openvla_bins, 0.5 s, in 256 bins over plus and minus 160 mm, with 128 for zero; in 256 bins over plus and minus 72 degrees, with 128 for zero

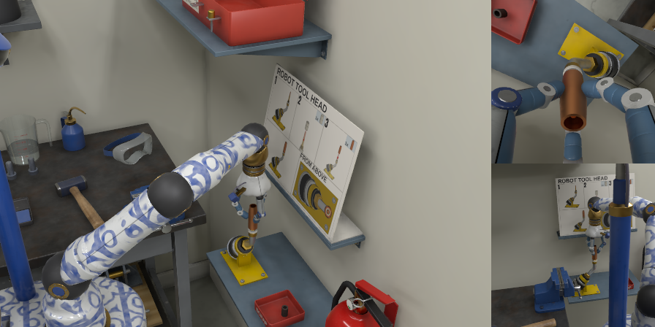R 21 142 1596, 0 83 56, -41 -51 75, 20, tips 0 -18 146, 16 9 146, -15 9 146. Camera 1212, 1 -84 -54

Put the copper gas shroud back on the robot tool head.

126 127 131 127 216 186 11 128 128 128 128 128 128 128 128 128
